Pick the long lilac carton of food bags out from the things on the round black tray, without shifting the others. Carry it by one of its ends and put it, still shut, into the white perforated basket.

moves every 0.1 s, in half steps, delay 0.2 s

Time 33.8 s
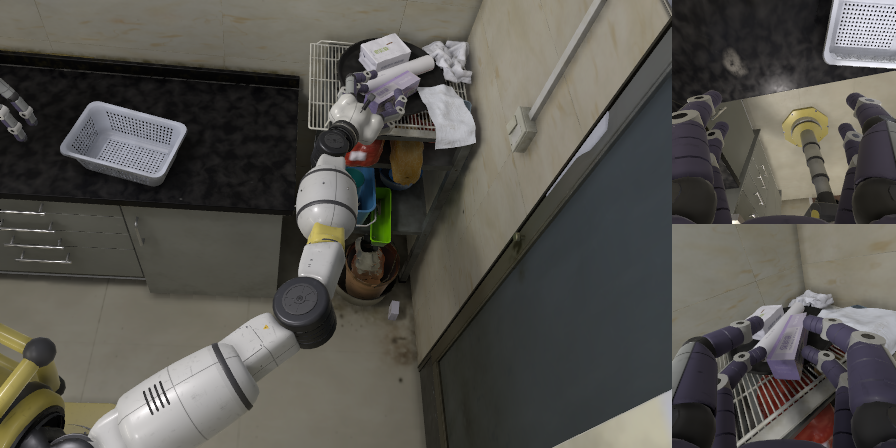C557 R571799561546516587584523451064t529455734i529544735m471545734r471454734e520777371 L300813517500600500598500481202t529617735i529383735m471383735r471617735e195749467

R500508506497508494500
R500510508495512490500
R500514511494514486500
R502514513495516485500
R502516513495518485500
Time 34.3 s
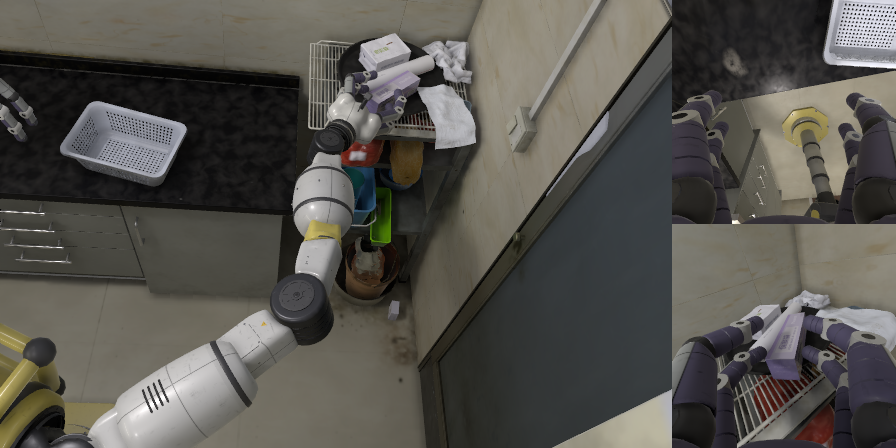C557 R571801562552516584582517446064t529455734i529545735m471545734r471455734e516778375 L300813517500600500598500481202t529617735i529383735m471383735r471617735e195749467

R500516511494518486500
R502514510495518487500
R502512510497516489500
R499514510497512489500
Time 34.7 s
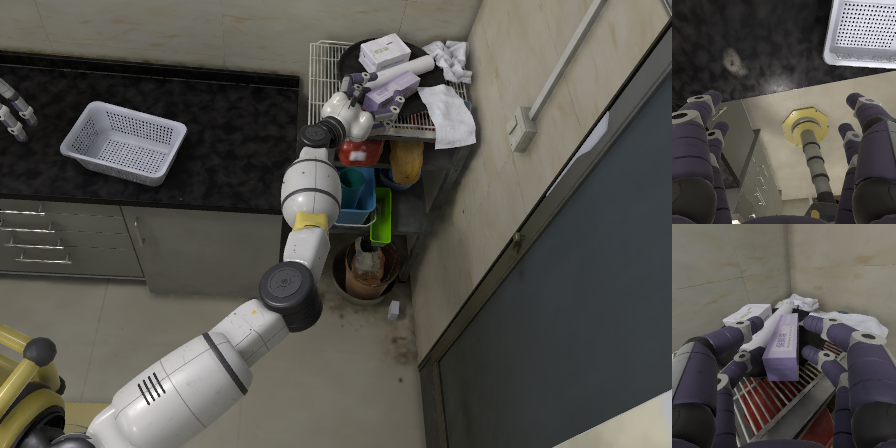C557 R572804564563513577577506436064t529455734i529545735m471546734r471455734e509781384 L300813517500600500598500481202t529617735i529383735m471383735r471617735e195749467

R500508506497508492500
hold
R500500500500502500500
R500502500
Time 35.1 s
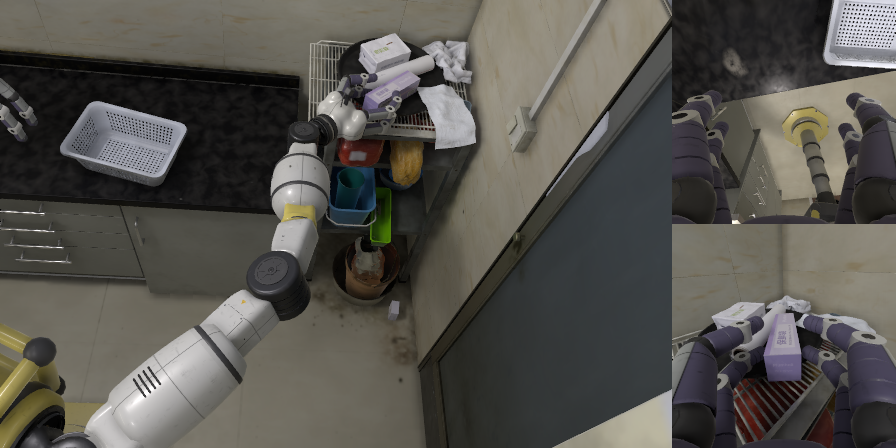C557 R573806566569510571572500430064t529455734i529545735m471546734r471455734e504783389 L300813517500600500598500481202t529617735i529383735m471383735r471617735e195749467

hold
hold
R499500501t500506500i500494500m500494500r500505500
R497500503t500512500i500488500m500488500r500511500
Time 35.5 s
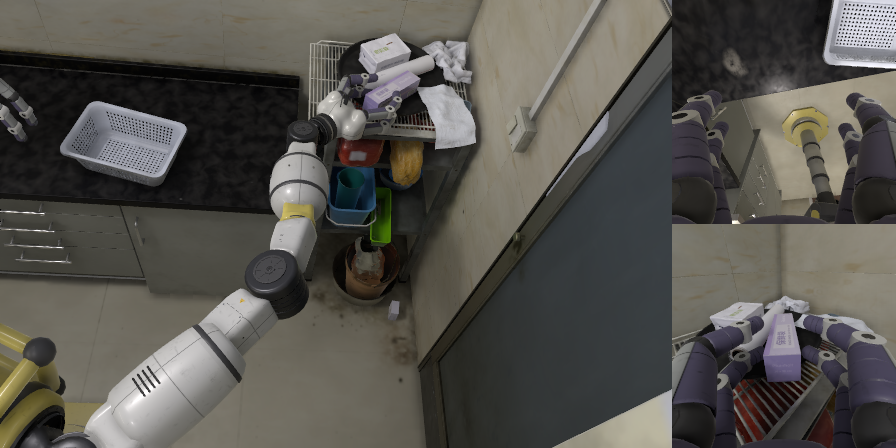C557 R573806566569510571572500430064t529455734i529545735m471546734r471455734e504783389 L300813517500600500598500481202t529617735i529383735m471383735r471617735e195749467

Rt500512500i500488500m500488500r500511500
R501500501t500512500i500488500m500488500r500511500
Rt500512500i500488500m500502500r500498500
R500500500t500503500i500498500m500497499r500502499
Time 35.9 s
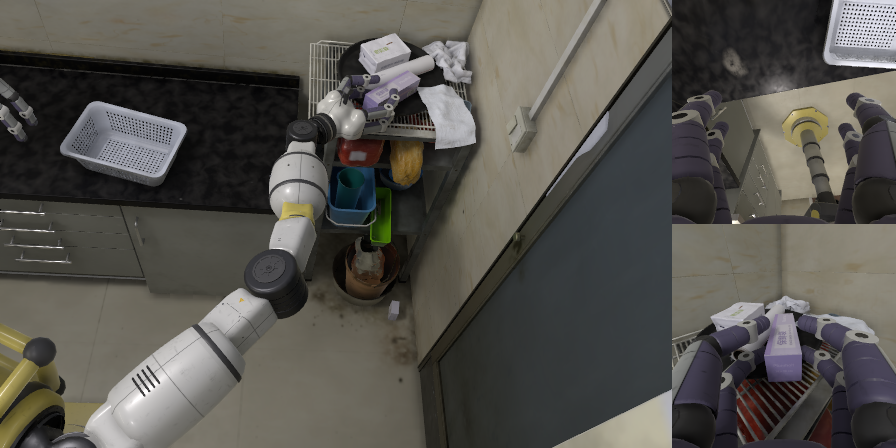C557 R573806566569510571572500430039t529468734i529532735m471537735r471463735e504783389 L300813517500600500598500481202t529617735i529383735m471383735r471617735e195749467

Rt500499499i500498498m500493497r500506498
R503496500t500500498i500496497m500486496r500513497
R506486503t500506497i500489495m500482495r500517495
R509474502
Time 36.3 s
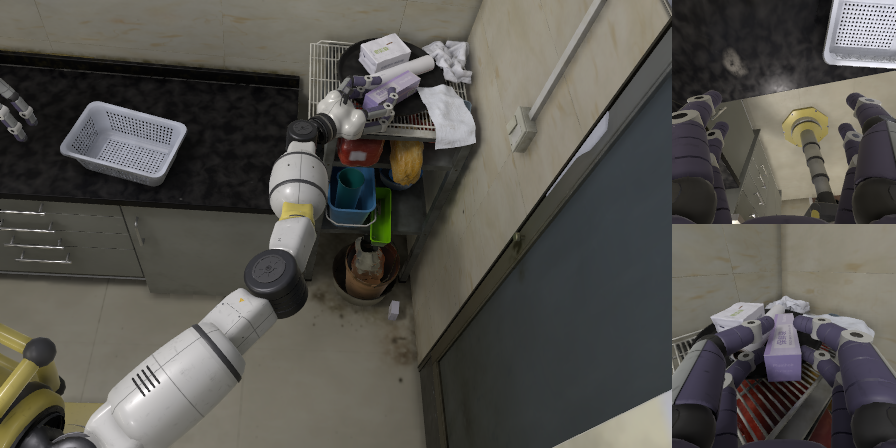C557 R573806566569510571572500430030t529472734i529527734m471537735r471462735e504783389 L300813517500600500598500481202t529617735i529383735m471383735r471617735e195749467

R513460504i500494498
R516450506r500516496e485474510
R520444513e475478518
R526440519
